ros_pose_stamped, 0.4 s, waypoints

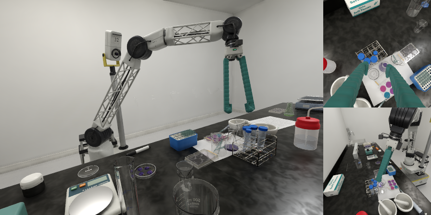R 819 580 198, 25 -19 -95, -65 -76 -2, 67. Camera 1257 -84 372, -86 47 -20, 49 87 -8
pose: {position: {x: 0.8190, y: 0.5800, z: 0.1979}, orientation: {x: 0.925, y: -0.345, z: 0.152, w: 0.044}}
gripper: {position: 0.0666}

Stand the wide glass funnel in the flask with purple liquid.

pose: {position: {x: 0.8195, y: 0.5766, z: 0.2003}, orientation: {x: 0.925, y: -0.345, z: 0.153, w: 0.046}}
